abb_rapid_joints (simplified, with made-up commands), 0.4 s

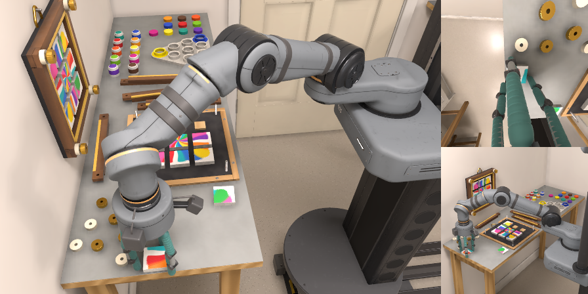R joints 0 -33 60 58 -20 74 -32, 626 264 16, -1 0 -100, 70 -72 0, 67. Torso joints 700. Camera 544 667 700, -9 -72 -69, -99 12 0
MoveAbsJ [-0.2,-32.6,60.2,57.8,-20.5,73.6,-32.0], v10, fine, tool0;
g_MoveTo 67.1;
Set_torso [700.4];

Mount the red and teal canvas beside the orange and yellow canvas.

MoveAbsJ [-0.2,-32.7,60.2,57.9,-20.5,73.5,-31.9], v10, fine, tool0;
g_MoveTo 51.1;
